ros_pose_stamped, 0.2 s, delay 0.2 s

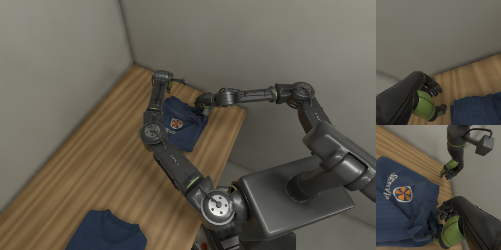R 529 74 104, 0 0 -100, 90 43 0, 34, tips 15 22 124, 21 72 125, 4 72 125, -12 72 122, -28 74 109. L 707 201 108, 0 0 -100, -94 35 0, 25, tips 15 -27 125, 21 -67 126, 4 -67 125, -13 -68 122, -28 -70 109. Base. Camera -4 356 984, 46 -19 -87, -28 -96 5
right_pose: {position: {x: 0.5292, y: 0.0741, z: 0.1044}, orientation: {x: -0.535, y: -0.845, z: -0.001, w: 0.000}}
right_gripper: {position: 0.0343}
right_thumb: {thumb_x: 0.0149, thumb_y: 0.0223, thumb_z: 0.1242}
right_index: {index_x: 0.0209, index_y: 0.0716, index_z: 0.1252}
right_middle: {middle_x: 0.0039, middle_y: 0.0716, middle_z: 0.1251}
right_ring: {ring_x: -0.0123, ring_y: 0.0721, ring_z: 0.1219}
right_little: {little_x: -0.0277, little_y: 0.0736, little_z: 0.1093}
left_pose: {position: {x: 0.7070, y: 0.2006, z: 0.1076}, orientation: {x: -0.571, y: 0.821, z: 0.001, w: 0.002}}
left_gripper: {position: 0.0255}
left_thumb: {thumb_x: 0.0152, thumb_y: -0.0268, thumb_z: 0.1246}
left_index: {index_x: 0.0209, index_y: -0.0672, index_z: 0.1257}
left_middle: {middle_x: 0.0042, middle_y: -0.0674, middle_z: 0.1254}
left_ring: {ring_x: -0.0127, ring_y: -0.0679, ring_z: 0.1216}
left_little: {little_x: -0.0279, little_y: -0.0697, little_z: 0.1090}
base: {forward: 0.0000, left: 0.0000, turn_left: 0.000}

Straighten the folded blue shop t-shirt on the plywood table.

right_pose: {position: {x: 0.5053, y: 0.0900, z: 0.0961}, orientation: {x: -0.612, y: -0.791, z: 0.001, w: -0.002}}
right_gripper: {position: 0.0341}
right_thumb: {thumb_x: 0.0151, thumb_y: 0.0221, thumb_z: 0.1242}
right_index: {index_x: 0.0209, index_y: 0.0717, index_z: 0.1252}
right_middle: {middle_x: 0.0039, middle_y: 0.0717, middle_z: 0.1250}
right_ring: {ring_x: -0.0123, ring_y: 0.0721, ring_z: 0.1218}
right_little: {little_x: -0.0277, little_y: 0.0737, little_z: 0.1093}
left_pose: {position: {x: 0.7174, y: 0.2080, z: 0.1093}, orientation: {x: -0.598, y: 0.801, z: 0.001, w: 0.004}}
left_thumb: {thumb_x: 0.0150, thumb_y: -0.0260, thumb_z: 0.1251}
left_index: {index_x: 0.0209, index_y: -0.0671, index_z: 0.1257}
left_middle: {middle_x: 0.0039, middle_y: -0.0673, middle_z: 0.1255}
left_ring: {ring_x: -0.0124, ring_y: -0.0680, ring_z: 0.1215}
left_little: {little_x: -0.0278, little_y: -0.0698, little_z: 0.1089}
base: {forward: 0.0000, left: 0.0001, turn_left: 0.000}
